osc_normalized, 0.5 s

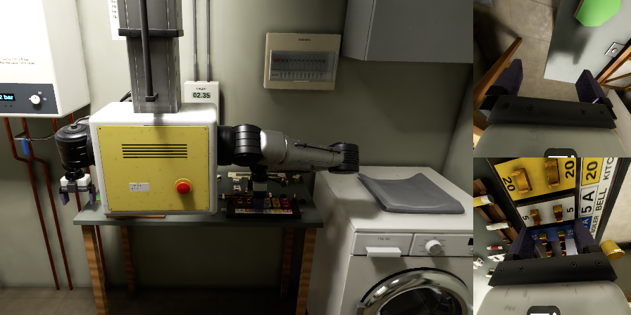R 334 -324 36, 0 0 -100, -100 5 0, 68. L 327 394 55, 0 0 -100, 0 -100 0, 94. Base. Camera -829 -147 698, 93 -7 -37, -6 -100 2

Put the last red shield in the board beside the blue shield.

[0.001, 0.006, 0.069, 0.000, 0.000, 0.000, -0.76, 0.000, 0.000, 0.000, 0.000, 0.000, 0.000, -1.00, 0.000, 0.000, 0.000]
